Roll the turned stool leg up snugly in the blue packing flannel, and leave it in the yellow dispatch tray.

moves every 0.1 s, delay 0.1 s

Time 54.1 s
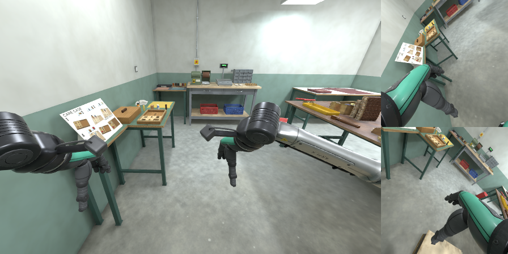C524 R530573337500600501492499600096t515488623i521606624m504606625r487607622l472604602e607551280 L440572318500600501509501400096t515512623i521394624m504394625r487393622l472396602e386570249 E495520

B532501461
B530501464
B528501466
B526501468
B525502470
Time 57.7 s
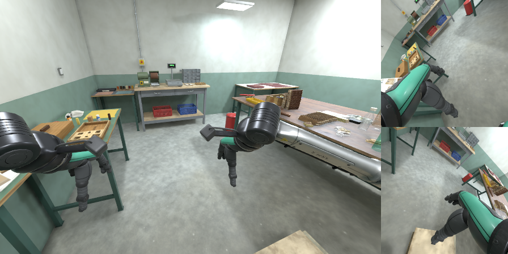C524 R530573337500600501492499600096t515488623i521606624m504606625r487607622l472604602e607551280 L440572318500600501509501400096t515512623i523394624m506394625r490460566l479461560e385570248 E495520

B512505495
B515506493
B518508493
B520509492
B522510491
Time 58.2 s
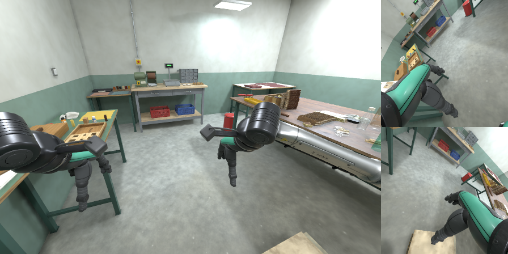C524 R530573337500600501492499600096t515488623i521606624m504606625r487607622l472604602e607551279 L440572318500600501509501400096t515512623i523394624m506394625r490460566l479461560e386570247 E495520

B525510489
B528511488
B530513488
B532514487
B534514486
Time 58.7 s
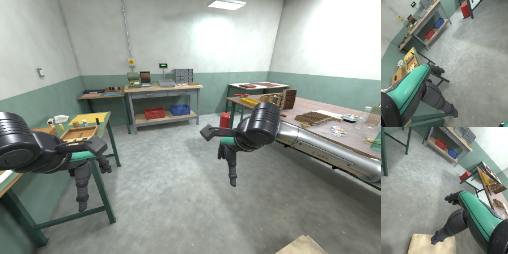C525 R530573337500600501492499600096t515488623i521606624m504606625r487607622l472604602e607551279 L440572318500600501509501400096t515512623i523394624m506394625r490460566l479461560e386570246 E495520

B536515485
B537516485
B539516484
B540516483
B542517483
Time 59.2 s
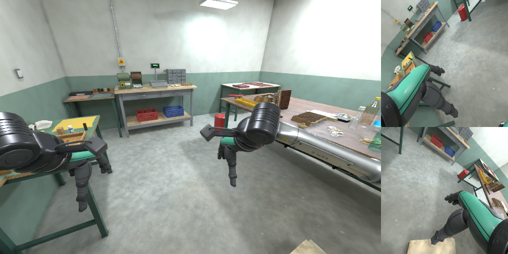C524 R530573337500600501492499600096t515488623i521606624m504606625r487607622l472604602e608551279 L440572318500600501509501400096t515512623i523394624m506394625r490460566l479461560e386570246 E495520

B543518483
B544519482
B544519482
B544518482
B545518481
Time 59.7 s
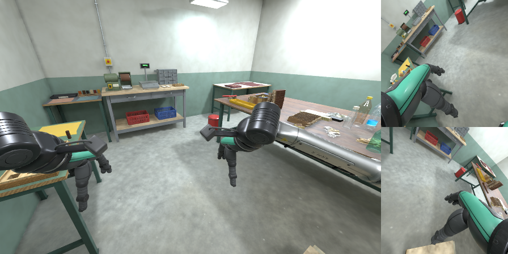C525 R530573337500600501492499600096t515488623i521606624m504606625r487607622l472604602e608551278 L440572318500600501509501400096t515512623i523394624m506394625r490460566l479461560e387569245 E495520

B546519481
B545519481
B545519482
B545519482
B544518482
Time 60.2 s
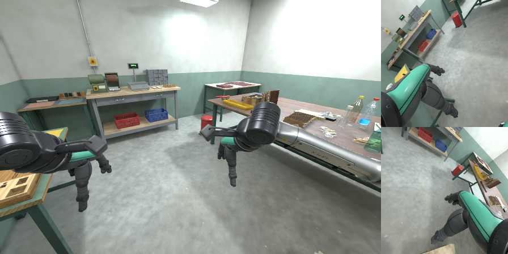C525 R530573337500600501492499600096t515488623i521606624m504606625r487607622l472604602e608551278 L440572318500600501509501400096t515512623i523394624m506394625r490460566l479461560e387570245 E495520

B543518482
B543518482
B541517483
B540516484
B539516484
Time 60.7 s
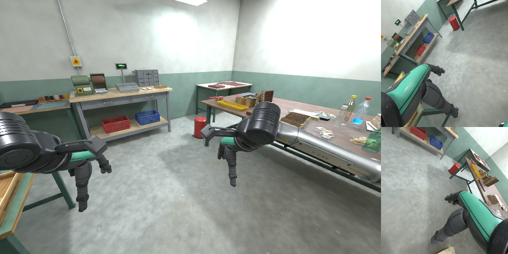C525 R530573337500600500492500600096t515488623i521606624m504606625r487607622l472604602e608551278 L440572318500600501509501400096t515512623i523394624m506394625r490460566l479461560e387569245 E495520

B537516485
B535515486
B533514486
B531513487
B529512488
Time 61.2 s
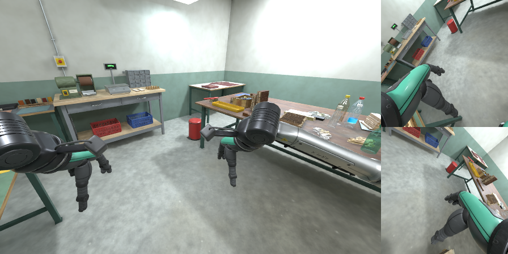C525 R530573337500600501492500600096t515488623i521606624m504606625r487607622l472604602e608551279 L440572318500600501509501400096t515512623i523394624m506394625r490460566l479461560e386569246 E495520

B527511489
B525511490
B522510491
B520508492
B517507493
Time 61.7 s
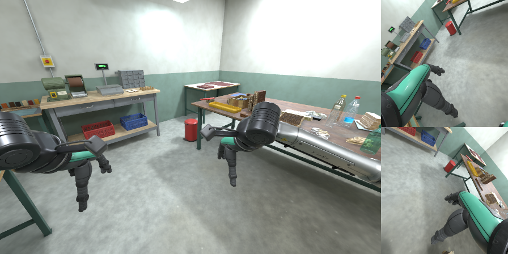C525 R530573337500600500492500600096t515488623i521606624m504606625r487607622l472604602e608551279 L440572318500600501509501400096t515512623i523394624m506394625r490460566l479461560e386569247 E495520

B514506494
B511505495
B509504496
B506502498
B503501499
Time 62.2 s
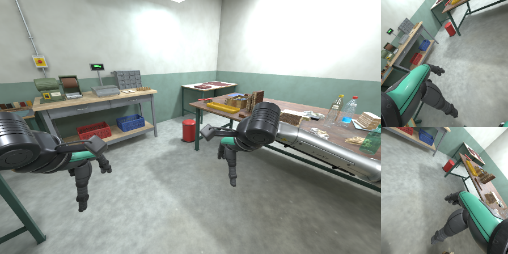C525 R530573337500600501492499600096t515488623i521606624m504606625r487607622l472604602e607551280 L440572318500600501509501400096t515512623i523394624m506394625r490460566l479461560e386569248 E495520

hold
B502500499
B503500499
B505500498
B507499497
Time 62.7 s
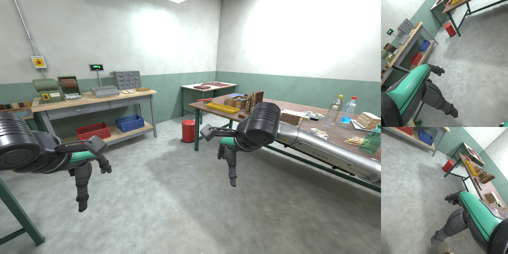C524 R530573337500600501492499600096t515488623i521606624m504606625r487607622l472604602e607551280 L440572318500600501509501400096t515512623i523394624m506394625r490460566l479461560e385570248 E495520

B508499497
B509499496
B512499495
B514499495
B515499494
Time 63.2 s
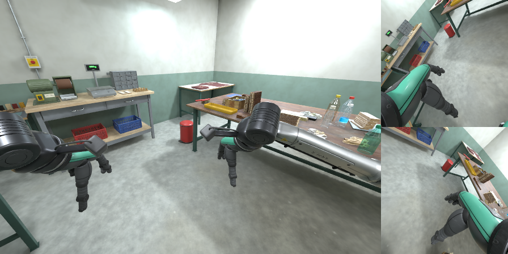C524 R530573337500600501492499600096t515488623i521606624m504606625r487607622l472604602e607551280 L440572318500600501509501400096t515512623i523394624m506394625r490460566l479461560e385570248 E495520

B516499494
B518499493
B520498492
B521498491
B522498491
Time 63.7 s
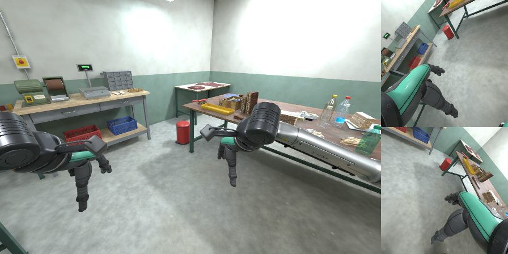C524 R530573337500600501492499600096t515488623i521606624m504606625r487607622l472604602e607551280 L440572318500600501509501400096t515512623i523394624m506394625r490460566l479461560e386570247 E495520

B524498491
B526498490
B527498489
B528498489
B530497489
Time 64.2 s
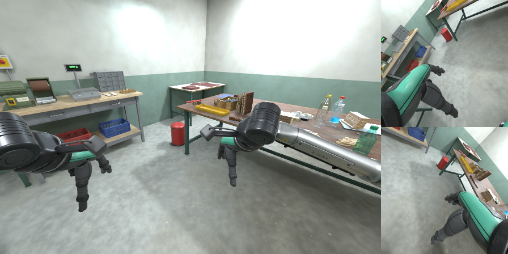C525 R530573337500600501492499600096t515488623i521606624m504606625r487607622l472604602e607551279 L440572318500600501509501400096t515512623i523394624m506394625r490460566l479461560e386570246 E495520

B531497488
B532497487
B533497487
B534497486
B535497486
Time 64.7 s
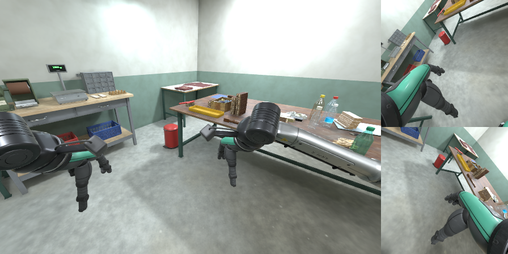C525 R530573337500600501492499600096t515488623i521606624m504606625r487607622l472604602e607551279 L440572318500600501509501400096t515512623i523394624m506394625r490460566l479461560e385570246 E495520

B537497486
B538497485
B539497484
B539496484
B540496484
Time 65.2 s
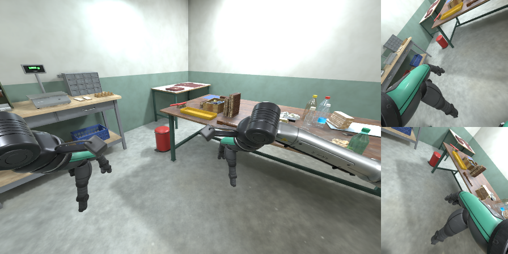C525 R530573337500600501492499600096t515488623i521606624m504606625r487607622l472604602e607551278 L440572318500600501509501400096t515512623i523394624m506394625r490460566l479461560e385569245 E495520

B541496484
B542497484
B542496484
B543496483
B544496483
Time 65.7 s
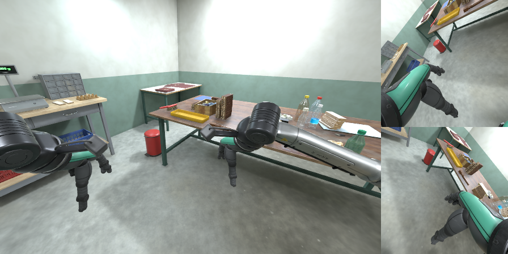C525 R530573337500600501492499600096t515488623i521606624m504606625r487607622l472604602e607551278 L440572318500600501509501400096t515512623i523394624m506394625r490460566l479461560e386569245 E495520

B544496482
B545496482
B545496482
B545496482
B546496482
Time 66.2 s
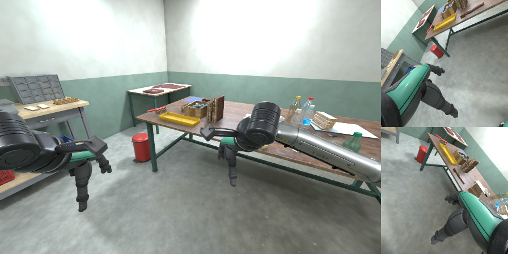C525 R530573337500600501492499600096t515488623i521606624m504606625r487607622l472604602e607551278 L440572318500600501509501400096t515512623i523394624m506394625r490460566l479461560e385569245 E495520

B546496482
B546496482
B546496482
B546496482
B546495482
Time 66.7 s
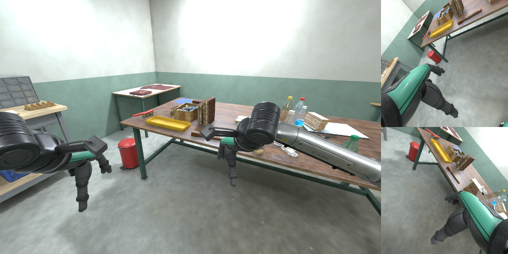C525 R530573337500600501492499600096t515488623i521606624m504606625r487607622l472604602e607551278 L440572318500600501509501400096t515512623i523394624m506394625r490460566l479461560e385569245 E495520

B546496482
B546496482
B546496482
B545496482
B544496482
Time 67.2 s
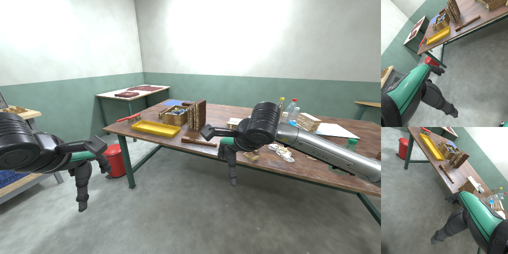C525 R530573337500600501492499600096t515488623i521606624m504606625r487607622l472604602e607551278 L440572318500600501509501400096t515512623i523394624m506394625r490460566l479461560e385569245 E495520

B544496482
B544496483
B544496483
B543496483
B543496483
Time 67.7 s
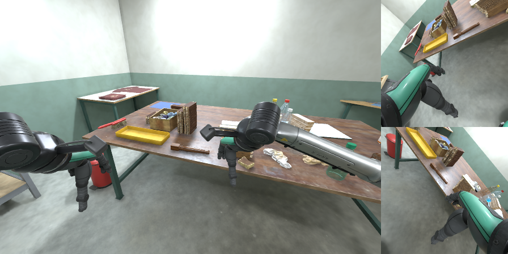C525 R530573337500600501492499600096t515488623i521606624m504606625r487607622l472604602e607551278 L440572318500600501509501400096t515512623i523394624m506394625r490460566l479461560e385569245 E495520

B542496483
B541496484
B540497484
B539497485
B538497485
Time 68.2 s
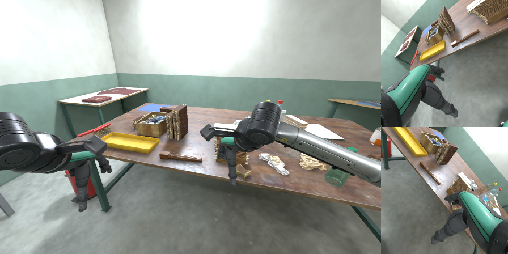C525 R530573337500600501492499600096t515488623i521606624m504606625r487607622l472604602e607551278 L440572318500600501509501400096t515512623i523394624m506394625r490460566l479461560e385569245 E495520

B537496485
B536496485
B535497486
B534497487
B533497487
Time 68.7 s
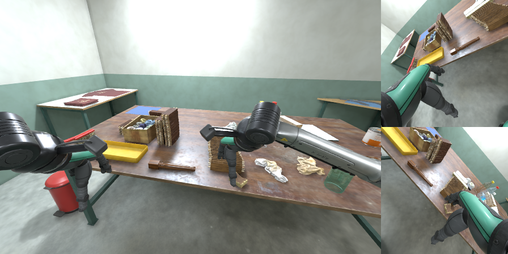C525 R530573337500600501492499600096t515488623i521606624m504606625r487607622l472604602e606551279 L440572318500600501509501400096t515512623i523394624m506394625r490460566l479461560e385569246 E495520

B532498488
B531498488
B529497488
B528497489
B527498490
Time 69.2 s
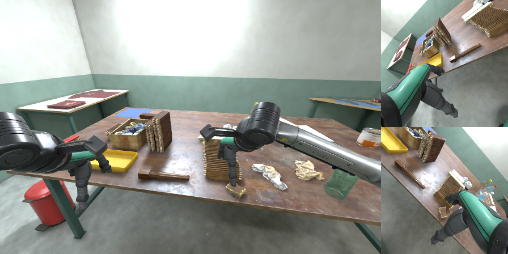C525 R530573337500600500492500600096t515488623i521606624m504606625r487607622l472604602e607551279 L440572318500600501509501400096t515512623i523394624m506394625r490460566l479461560e386569246 E495520

B525498490
B523498490
B522498491
B521498492
B519499493
